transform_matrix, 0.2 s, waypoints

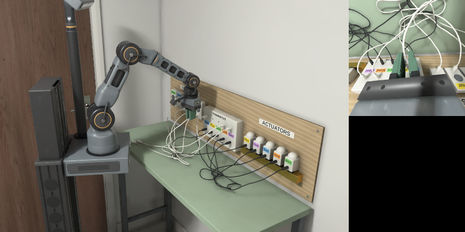R 493 119 218, 2 2 -100, -55 84 1, 12. Base. Camera 246 -1516 837, 9 93 -35, 99 -10 0
matrix: -0.837 -0.547 0.021 0.493 -0.547 0.837 0.021 0.119 -0.028 0.006 -1.000 0.218; gripper: 0.012
base: 0.000 0.000 0.000

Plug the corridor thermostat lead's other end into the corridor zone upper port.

matrix: -0.897 -0.441 0.028 0.532 -0.441 0.898 0.007 0.115 -0.028 -0.007 -1.000 0.205; gripper: 0.000
